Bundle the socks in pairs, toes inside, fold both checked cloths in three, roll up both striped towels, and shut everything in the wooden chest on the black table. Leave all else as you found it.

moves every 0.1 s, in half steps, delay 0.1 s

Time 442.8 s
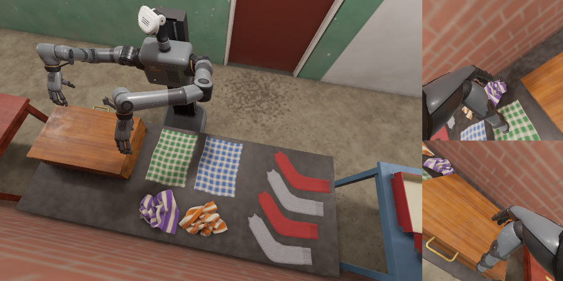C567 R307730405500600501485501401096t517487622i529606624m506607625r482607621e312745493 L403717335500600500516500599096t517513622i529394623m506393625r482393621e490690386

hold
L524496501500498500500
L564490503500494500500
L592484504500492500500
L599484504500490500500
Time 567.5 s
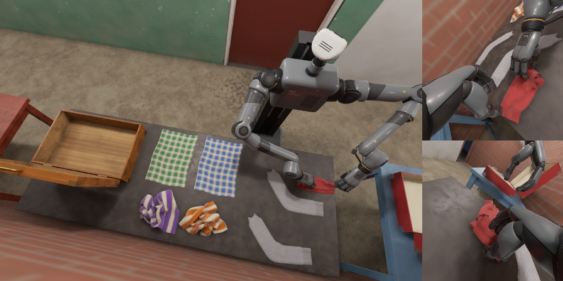C567 R646807305521597493592477469041t517518623i526575625m506575624r485574621e541739359 L684776299500600500563500578040t517482623i526425624m506425624r485425621e748693385

R504510498499500494500t500504500i500495500m500496501r500495500
R504510498498500493500t500504500i500495500m500496501r500494500
R502510497497500490500i500495500m500496500r500494500
R502510497497500490500t500504500i500495500m500495500r500494500
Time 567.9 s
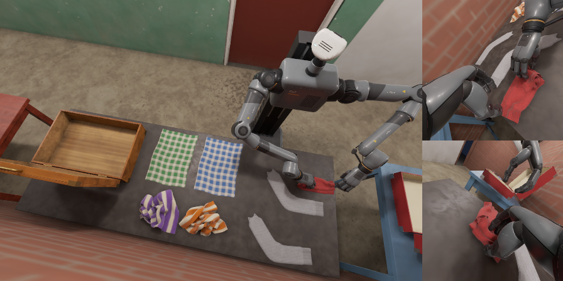C567 R647807304527596491591472469032t516522623i526570625m506570624r486567621e541740360 L684776299500600500563500578040t517482623i526425624m506425624r485425621e748693385

R504512498497500488500t500504500i500495500m500495500r501494500
R504512498496500486500i499495500r501494500
R504512498495500483500t501504500i499494500m500495500r501494500
R504512498494500482500i499494499m500495500r501494500
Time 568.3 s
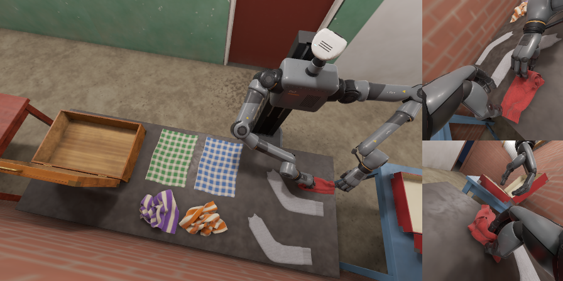C567 R648807304536593488588462471023t516526623i525565625m506565624r486560621e540741361 L684776299500600500563500578040t517482623i526425624m506425624r485425621e748693385

R504512498497500488500t501503500i499494499r501494500
R504512498499502494500t500503501i499494500m500495500r501494500
Rm500495500r501494499
Rt500498501i499494500m500495500r501494499
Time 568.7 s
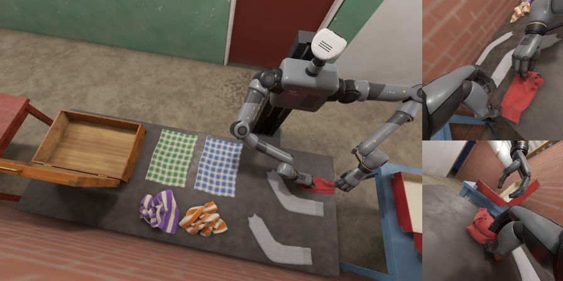C567 R649807303543589485584455471016t516529623i525561625m506561625r487553622e540742361 L684776299500600500563500578040t517482623i526425624m506425624r485425621e748693385

Ri499492499m500494499
Ri499491499m500493499
Ri500496499m500493499
Rt501509498i499492497m500497498r500500499
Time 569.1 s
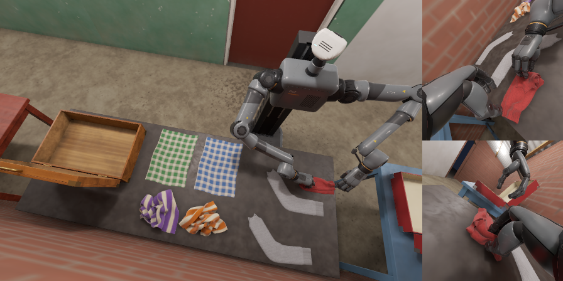C567 R650806303543589485584454471014t516528624i524557626m506558626r487549621e540742361 L684776299500600500563500578040t517482623i526425624m506425624r485425621e748693385

R499514502t503526492i499483493m500492496
Rt505540483i498475488m500488493
Rt506541479i498473486m500486493r500499500
Rt507539480
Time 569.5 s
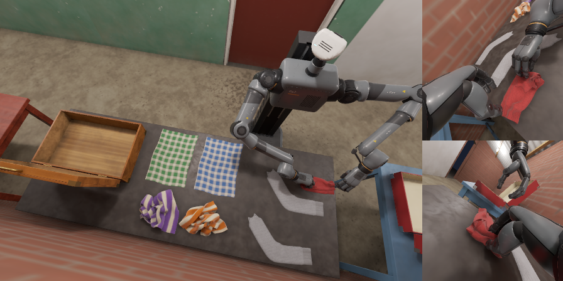C567 R650807303543589485584454471007t516533623i524556625m506557625r487551621e540742361 L684776299500600500563500578040t517482623i526425624m506425624r485425621e748693385

Ri498472486r500497500
Rt507538480m500485493r500496499
Rt507539480i498471486
hold
Rm500485493
Ri497470486m500484493
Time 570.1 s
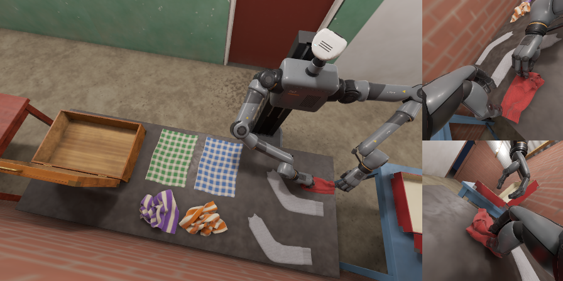C567 R650806303543589485584454471005t516535623i524556626m506557625r487551622e540742361 L684776299500600500563500578040t517482623i526425624m506425624r485425621e748693385

Rt507539480
Ri497469485
Rt507539479m500483492
Rt507540479
R497512500i497469485
R493506502
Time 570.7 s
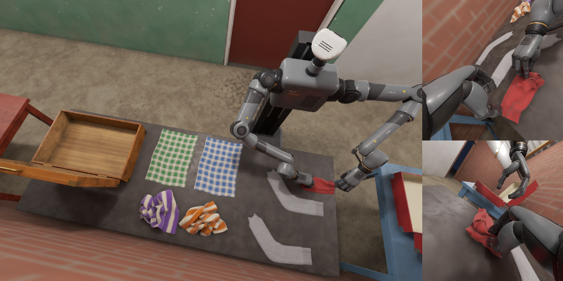C567 R650806303543589485584454471004t516535623i524555626m506556626r487550622e540742361 L684776299500600500563500578040t517482623i526425624m506425624r485425621e748693385

R490502503t507541478m500483491
R489498501i498470485
R485494503502498504500
R474496510504498508500
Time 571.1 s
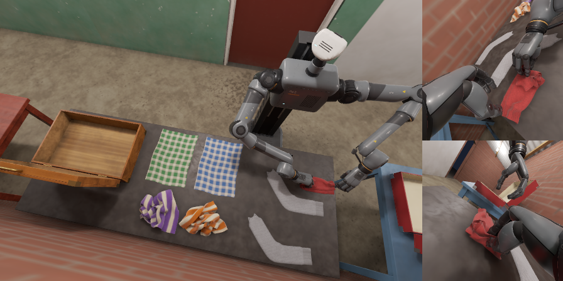C567 R648805304543589486584455471004t516534623i524553626m506555626r487550622e538740361 L684776299500600500563500578040t517482623i526425624m506425624r485425621e748693385

R468498515503498512500
R465500518504498514500e476478504
R465498518504496514500e477470500
R466500517504496514500e479472501
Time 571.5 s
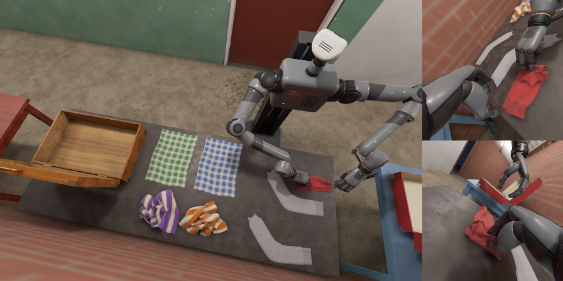C567 R641805307535593488588463471003t516534623i524553626m506555626r487550622e532736363 L684776299500600500563500578040t517482623i526425624m506425624r485425621e748693385

R466500517504498514500e479474504
R466500517504498514500e479472504
R472498516506496515500e488476498
R488492508507498521500e506478487
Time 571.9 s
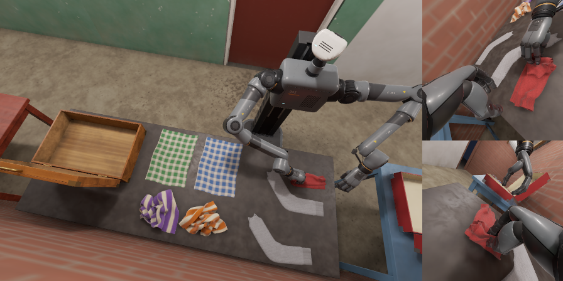C567 R633805310526596492592473472003t516534623i524553626m506555626r487550622e528731363 L684776299500600500563500578040t517482623i526425624m506425624r485425621e748693385

R503488500507498526500e519474477
R511488499509498527500
R514488498509498527500
R517488498509500527500
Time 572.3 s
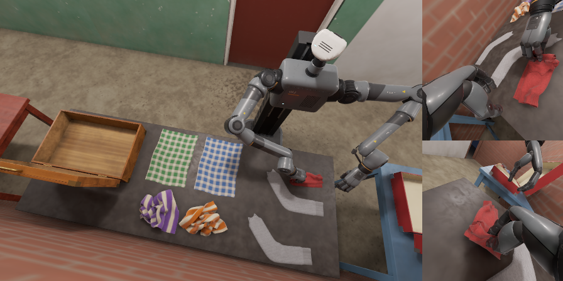C567 R633802311508600498596492472003t516534623i524552625m506554626r487549621e534726358 L684776299500600500563500578040t517482623i526425624m506425624r485425621e748693385

R518488497509500527500m500484492
R521488496509498527500
R521492496507498526500
R522494495506498528500
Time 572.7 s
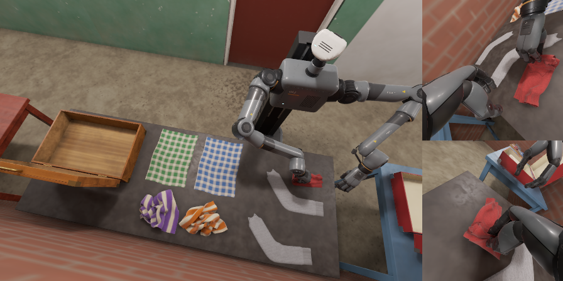C567 R636800310488599504595513473003t516534624i524552625m506554626r487549621e545720351 L684776299500600500563500578040t517482623i526425624m506425624r485425621e748693385

R522496495508498529500t507543477
R524498496509498527500
R522502497509498527500
R521504496508498529500
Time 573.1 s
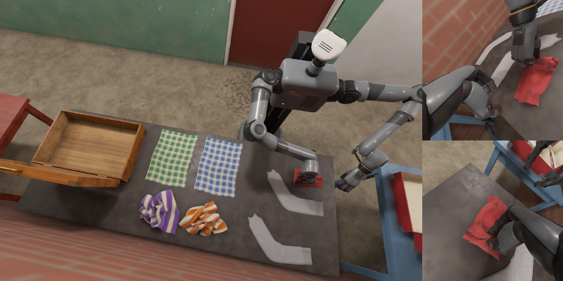C567 R640799309468594510591534475003t516533624i524551625m506554626r487549621e560718346 L684776299500600500563500578040t517482623i526425624m506425624r485425621e748693385

R521504496506500528500
R520508498507500526500
R517510498507498526500
R514512498508498529500
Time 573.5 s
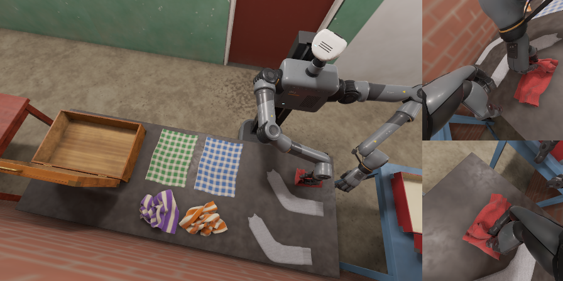C567 R644800308449585515582553478003t516533624i524551625m506554626r487549621e576718346 L684776299500600500563500578040t517482623i526425624m506425624r485425621e748693385

R511512499506498528500
R508514499506498528500
R506514499507498523500
hold
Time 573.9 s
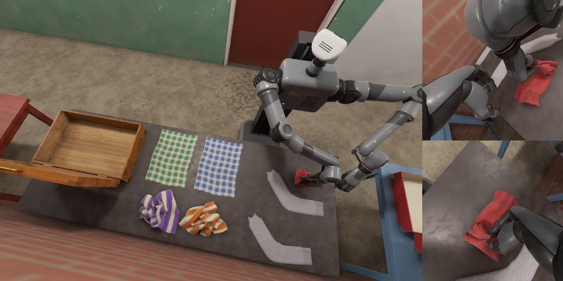C567 R645802308433572518569570482003t516533624i524551625m506553625r487549621e593721350 L684776299500600500563500578040t517482623i526425624m506425624r485425621e748693385

R502502501500500503500
hold
R499500502
hold
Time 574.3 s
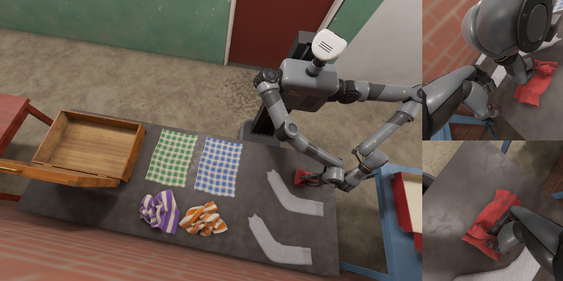C567 R645803308431569519567572483003t516533624i524551625m506553625r487549621e594721350 L684776299500600500563500578040t517482623i526425624m506425624r485425621e748693385

hold
R506500499500502500500
R510498497500504500500
R512498497500504500500
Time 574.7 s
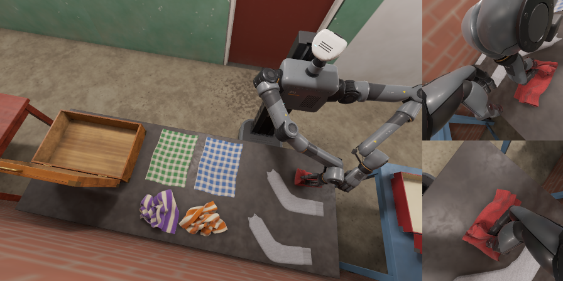C567 R646803308431570519567572482003t516533624i524551625m506553625r487549621e596722351 L684776299500600500563500578040t517482623i526425624m506425624r485425621e748693385

R512498497500504500500
R512502497500504500500
R511504496500504497500
R511504499498504496500
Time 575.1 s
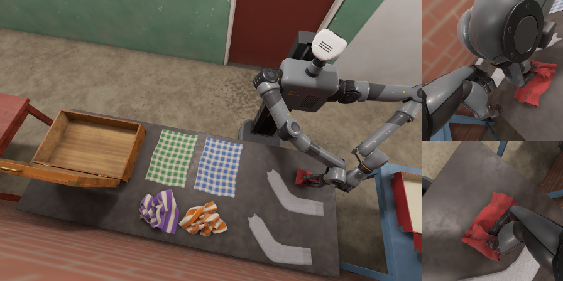C567 R649803307432570521567572480003t516533624i524551625m506553625r487549621e600723352 L684776299500600500563500578040t517482623i526425624m506425624r485425621e748693385

R510504497498504496500
hold
hold
hold
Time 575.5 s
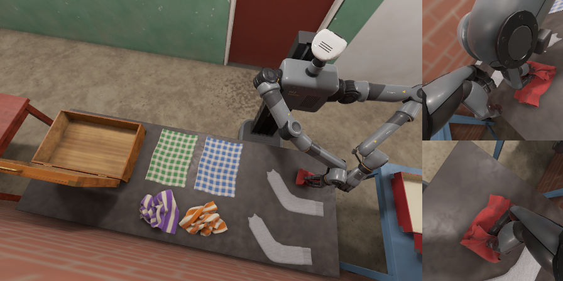C567 R651803307434572522568570477003t515533624i524551625m506553626r487549621e600723353 L684776299500600500563500578040t517482623i526425624m506425624r485425621e748693385

hold
R500500500
Rt507540480i498476488m500487493r500501500
Rt504522492i499492496m500498497r499509501
Rt502500498i501511500m500511499r499516500
Rt501491500i502517500m500513499r498520501
Rt501489500i502520500m500514499r499513499
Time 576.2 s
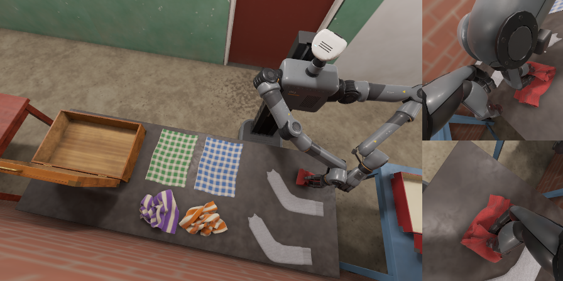C567 R651804307434572522568570478012t516532623i525560625m506562624r486563622e601724353 L684776299500600500563500578040t517482623i526425624m506425624r485425621e748693385

Rt501488501i501513499m500511500
Rt500496500i500504499m500509500
Ri500499499
Rt500502500m500506501
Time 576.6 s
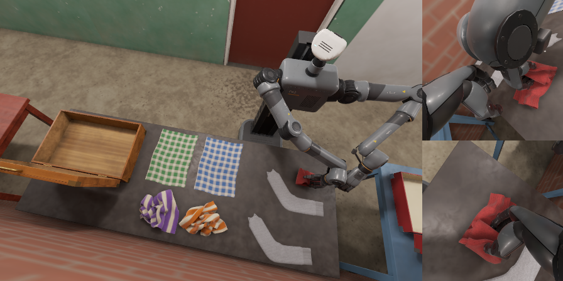C567 R651803307434572522568570477030t517524623i526570624m506569623r485569621e600723353 L684776299500600500563500578040t517482623i526425624m506425624r485425621e748693385

Rt500503500i500501500r500499500
Rt501509499i500498500m500501501r500497500
R500502500500502500500t501515497i500494499m500499501
Rt501518495i499491498m500497500
Rt501511497r500498500
Rt500502500i500498500r500497500
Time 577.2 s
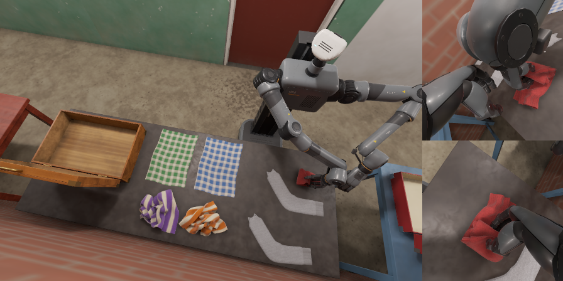C567 R651803307434572522568570477010t518539620i525564623m506566623r486566621e600723353 L684776299500600500563500578040t517482623i526425624m506425624r485425621e748693385

Rt500496502i500501501m500500501r500497500
R500500500501500498500t499494502i500502501r500497500
R507494498499500494500
R512486497496500492500r500498500
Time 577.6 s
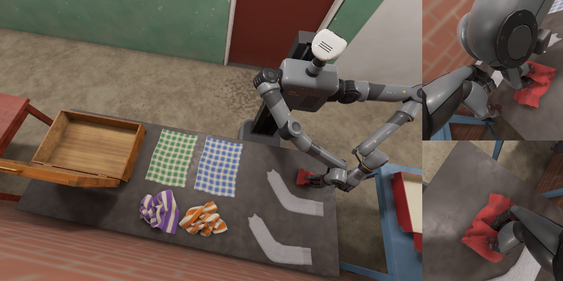C567 R651803307435572523569569477014t517535622i525565624m506565624r486563621e600723353 L684776299500600500563500578040t517482623i526425624m506425624r485425621e748693385

R518482497496500492500t500498501
R515482497497500490500t500498501
R510480497494500485500t500498501i500501501
R502474497492500481500t500495501r500502500
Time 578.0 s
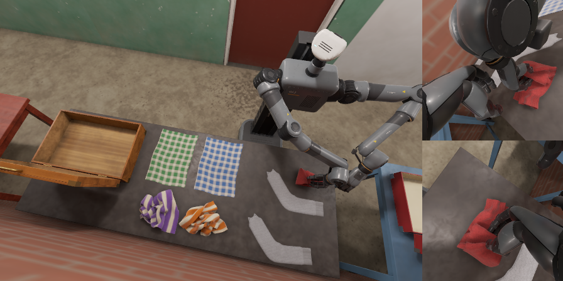C567 R655800306440577521573563475017t517532623i525565624m506566624r486561621e595721350 L685776299500600500563500578040t517482623i526425624m506425624r485425621e748693385

R496474499492500478500t500493500i500504500m500503500r499508500
R497474500493500477500i500503500
R500474500493500477500t500496500
R497476500493500477500
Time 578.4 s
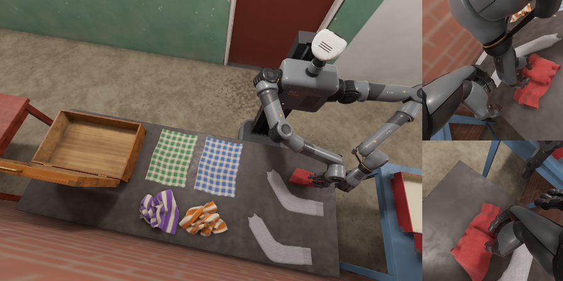C567 R655795306454587516583549472027t517526623i525569624m506568624r485568621e581718346 L684776299500600500563500578040t517482623i526425624m506425624r485425621e748693385

R485478503491498475500e429492492
R475480506493496474500e416492500
R472480506492496471500e415496504
R472482506492496471500e417506511
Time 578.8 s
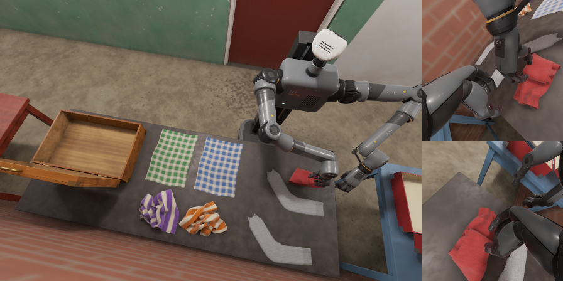C567 R652791306471595509591531472028t517524624i526569625m506569624r485569621e564716346 L684776299500600500563500578040t517482623i526425624m506425624r485425621e748693385

R472480506492496471500
R472482506493496474500
R472482506493496474500
R476484504493496477500
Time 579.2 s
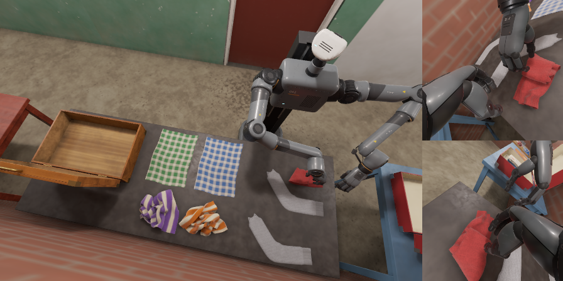C567 R647787307491600503596509473028t517524624i526569625m506569624r485569621e548719350 L684776299500600500563500578040t517482623i526425624m506425624r485425621e748693385

R485492503496498486500
hold
hold
hold
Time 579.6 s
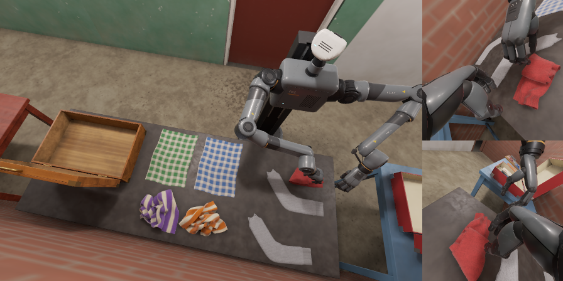C567 R645785308500600500597500474028t517524624i526569625m506569624r485569621e543720352 L684776299500600500563500578040t517482623i526425624m506425624r485425621e748693385

hold
R489510501498506493500t500497500i500503500m500504500r500503500
R479520504496512489500t500491500i501509500m500509500r499509500
R474526507494514488500t500490500i501510500m500510500r499510500
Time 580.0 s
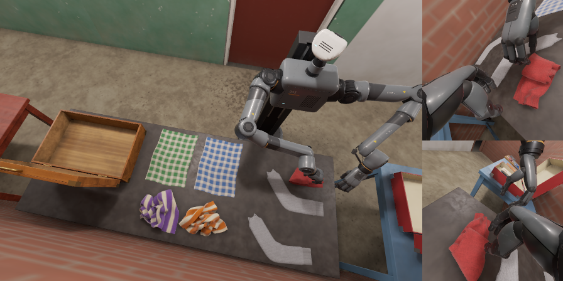C567 R644787308503600499596497472031t517523624i526570625m506571624r485571621e540722354 L685776299500600500563500578040t517482623i526425624m506425624r485425621e748693385

R474526507494516488500
R475526509496516486500
R477524507494514485500
R475524506493514487500
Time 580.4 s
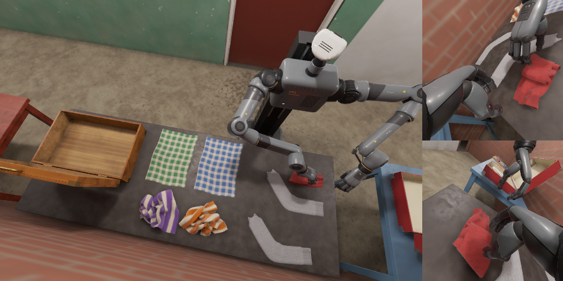C567 R639792310512599494591487461049t517514624i526579625m506579624r484580621e532731361 L684776299500600500563500578040t517482623i526425624m506425624r485425621e748693385

R474526507494516488500
R474526507496516486500
R475524506494514488500
R485516503496508492500
